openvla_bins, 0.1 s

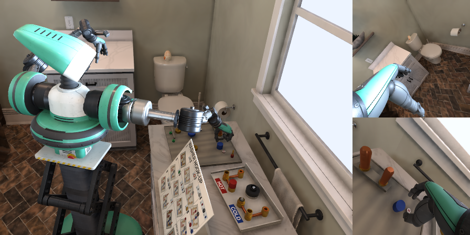R 260 124 1629, -4 83 55, 96 -11 25, 44, tips 15 17 124, 24 77 125, 6 77 125, -10 40 66, -21 39 60. L -423 -341 1623, -4 83 56, -22 54 -81, 96, tips 15 12 123, 21 -106 124, 4 -106 125, -13 -107 122, -28 -104 102. Base. Camera 1884, 4 -83 -56

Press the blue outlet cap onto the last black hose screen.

127 129 131 128 128 128 118 128 128 128 128 128 128 128 128 128 128 128 128 128 128 128 128 128 128 128 128 128 255 128 128 128 128 128 128 128 128 128 128 128 128 128 128 128 128 128 128
